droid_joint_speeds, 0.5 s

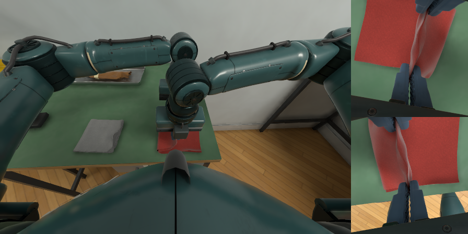R joints 97 19 -91 125 88 -84 102, 311 -1 897, 12 8 -99, 7 -99 -7, 5. L joints 92 13 -88 94 97 -97 -95, 401 0 896, -10 8 -99, -4 100 9, 5. Torso joints 305. Base. Head 0 50. Camera 106 0 1228, 64 0 -77, 0 -100 0

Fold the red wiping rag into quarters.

[-0.11, 0.18, -0.09, 0.10, -0.15, 0.09, -0.07, 1.00, -0.08, -0.17, -0.07, -0.16, -0.08, 0.04, 0.00, 0.94, 0.000, 0.000, 0.000, 0.000, 0.00, 0.00]
